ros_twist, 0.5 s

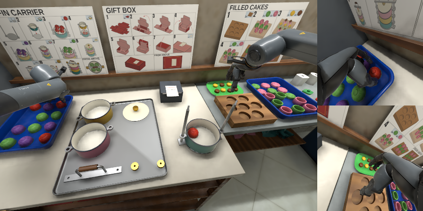R 624 -418 151, 0 0 -100, 94 -35 0, 76, tips 17 0 124, 28 93 125, 6 93 124, -13 40 67. L 725 451 47, 19 -8 -98, -29 -96 2, 31, tips 17 -14 123, 26 -79 125, 6 -44 75, -13 -40 67. Base. Head -7 43. Camera 132 -10 513, 72 -9 -69, -12 -99 0

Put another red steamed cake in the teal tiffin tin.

right_twist: {linear: {x: 0.000, y: 0.000, z: 0.000}, angular: {x: 0.00, y: 0.00, z: 0.00}}
right_gripper: {position: 0.076}
right_thumb: {thumb_x: 0.000, thumb_y: 0.000, thumb_z: 0.000}
right_index: {index_x: 0.000, index_y: 0.000, index_z: 0.000}
right_middle: {middle_x: 0.000, middle_y: 0.000, middle_z: 0.000}
right_ring: {ring_x: 0.000, ring_y: 0.000, ring_z: 0.000}
left_twist: {linear: {x: 0.000, y: 0.001, z: -0.046}, angular: {x: 0.00, y: 0.00, z: 0.00}}
left_gripper: {position: 0.032}
left_thumb: {thumb_x: 0.000, thumb_y: 0.000, thumb_z: 0.000}
left_index: {index_x: 0.000, index_y: 0.000, index_z: 0.000}
left_middle: {middle_x: 0.000, middle_y: 0.000, middle_z: 0.000}
left_ring: {ring_x: 0.000, ring_y: 0.000, ring_z: 0.000}
cmd_vel: {linear: {x: 0.000, y: 0.000}, angular: {z: 0.000}}
head: {pan: 0.00, tilt: 0.00}
